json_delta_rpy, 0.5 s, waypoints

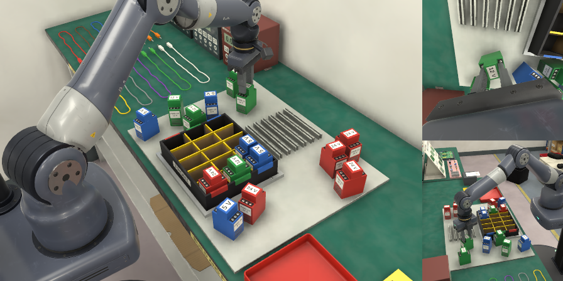R 630 219 92, 0 -1 -100, -90 -43 1, 27. Base. Camera 81 -622 756, 34 68 -65, 86 -50 -7

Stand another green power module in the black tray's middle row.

{"arm": {"position": {"x": -26.4, "y": -27.3, "z": 92.6}, "rotation": {"roll": 0.0, "pitch": -0.1, "yaw": 0.0}, "grip": 0.00}, "base": {"forward": -0.1, "left": 0.0, "turn_left": 0.0}}
